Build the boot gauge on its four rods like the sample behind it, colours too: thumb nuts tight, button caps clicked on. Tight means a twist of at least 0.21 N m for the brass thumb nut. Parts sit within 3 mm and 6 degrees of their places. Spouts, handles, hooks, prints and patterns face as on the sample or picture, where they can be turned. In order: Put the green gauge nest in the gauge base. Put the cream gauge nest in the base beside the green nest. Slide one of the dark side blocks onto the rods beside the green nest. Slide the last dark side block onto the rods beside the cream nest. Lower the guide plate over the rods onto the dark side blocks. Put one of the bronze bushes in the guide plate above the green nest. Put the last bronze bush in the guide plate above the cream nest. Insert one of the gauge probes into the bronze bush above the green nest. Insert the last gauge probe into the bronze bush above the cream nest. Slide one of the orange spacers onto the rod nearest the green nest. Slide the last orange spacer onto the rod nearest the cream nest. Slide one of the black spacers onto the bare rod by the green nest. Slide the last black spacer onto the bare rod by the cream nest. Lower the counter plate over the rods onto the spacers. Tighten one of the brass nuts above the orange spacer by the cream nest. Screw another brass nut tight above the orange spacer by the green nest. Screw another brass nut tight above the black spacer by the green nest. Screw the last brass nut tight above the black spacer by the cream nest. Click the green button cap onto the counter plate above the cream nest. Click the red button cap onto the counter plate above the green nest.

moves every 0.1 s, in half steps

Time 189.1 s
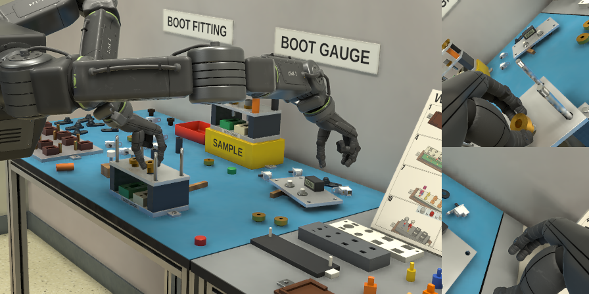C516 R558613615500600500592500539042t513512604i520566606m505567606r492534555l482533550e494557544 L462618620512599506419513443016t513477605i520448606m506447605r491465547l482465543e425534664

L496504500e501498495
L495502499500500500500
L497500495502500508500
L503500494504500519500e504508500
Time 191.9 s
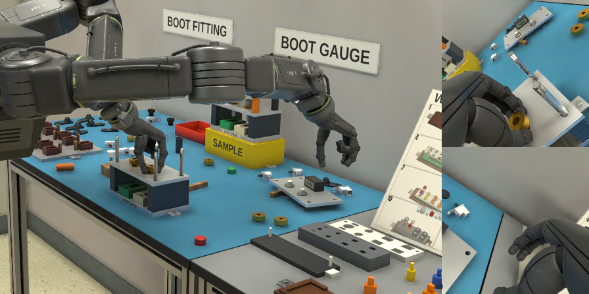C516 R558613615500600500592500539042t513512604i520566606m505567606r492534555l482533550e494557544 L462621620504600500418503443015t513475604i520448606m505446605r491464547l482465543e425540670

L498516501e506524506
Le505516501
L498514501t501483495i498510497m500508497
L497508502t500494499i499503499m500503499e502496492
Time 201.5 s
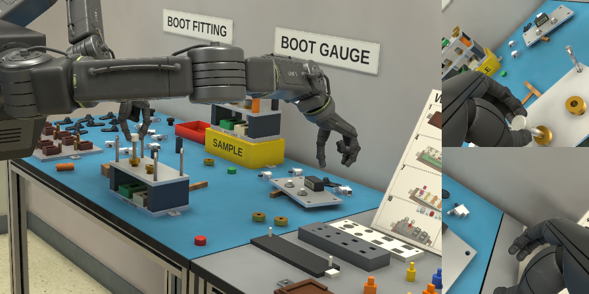C516 R558613615500600500592500539042t513512604i520566606m505567606r492534555l482533550e494557544 L453607632503600499418502443012t512475604i519450605m504450605r491464547l482465543e408521677

hold
hold
hold
L497510499t502475490i498514494m501513494
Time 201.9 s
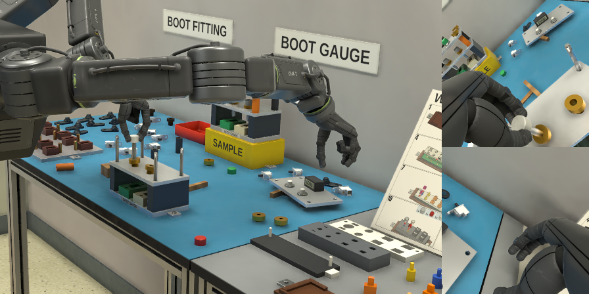C516 R558613615500600500592500539042t513512604i520566606m505567606r492534555l482533550e494557544 L452607632503600499418502443012t512475604i519450605m504450605r491464547l482465543e409521677

L497522499t503471487i498516493m500515492
L498538501t503470487m500516492
L498546501
L498546501t505470486m500517491
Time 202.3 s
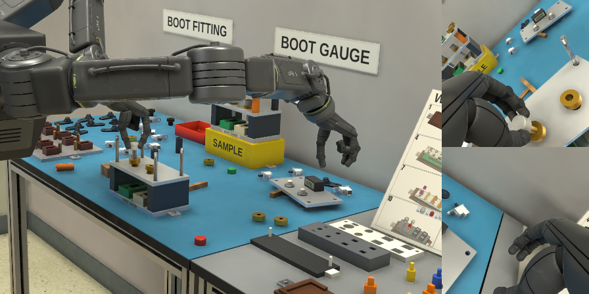C516 R558613615500600500592500539042t513512604i520566606m505567606r492534555l482533550e494557544 L452612632502600499418502443011t509475604i522454605m509449606r491464547l482465543e412525677

L497538499e523524491
L496528500
L496520500t510470486
L496514500m495517491
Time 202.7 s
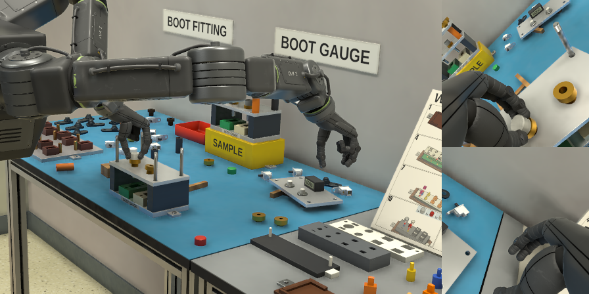C516 R558613615500600500592500539042t513512604i520566606m505567606r492534555l482533550e494557543 L453618632503600500418502443010t508474603i522454604m509448606r491464547l482465543e415527676

L496514500
L496514500t511471487m498520490
L497514502t505475488i494514493m505519490
L497514502t502477489i494516492m504521489
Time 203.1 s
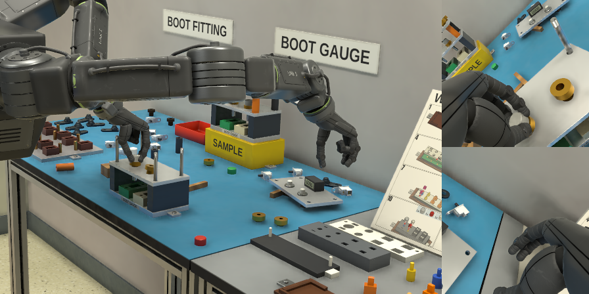C516 R558613615500600500592500539042t513512604i520566606m505567606r492534555l482533550e494557544 L452619632503600499418502443008t516470603i522451605m503447607r491464547l482465543e415529676

hold
L494514501t498476489i500517493m500519490
Lt499472487i502515494m500516492
hold
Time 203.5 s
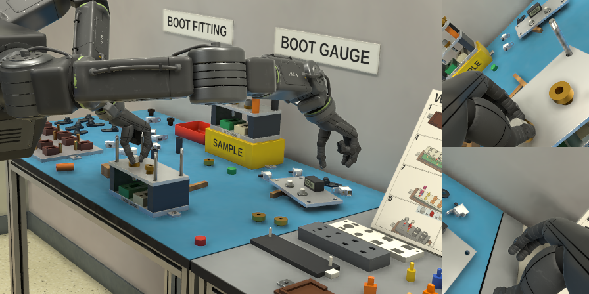C516 R558613615500600500592500539042t513512604i520566606m505567606r492534555l482533550e494557544 L453619632503600500418502443009t519473604i516453604m505450605r491464547l482465543e416529676

hold
hold
hold
L489502504t498477489i498509496m505513494
